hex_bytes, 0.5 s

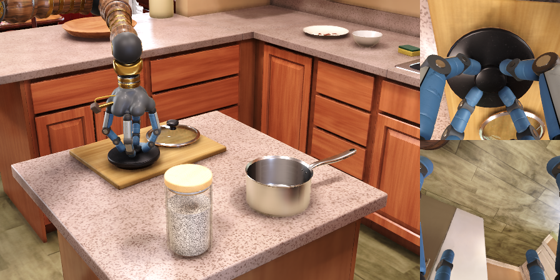R -496 342 641, 10 100 -1, 32 -4 -95, 195, tips 0 -110 179, 109 0 179, 0 109 179, -109 0 179. L -217 645 1402, 0 100 0, -100 0 4, 45, tips 0 33 178, 32 0 178, -1 -31 178, -33 0 178. Camera 708, 0 41 91, 100 0 0

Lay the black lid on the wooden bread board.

8017FF8008008008000008008008008008008008008008008008008007FC7FF808800800800D6E8009318AD9B37DF90D7F265590463D80B913
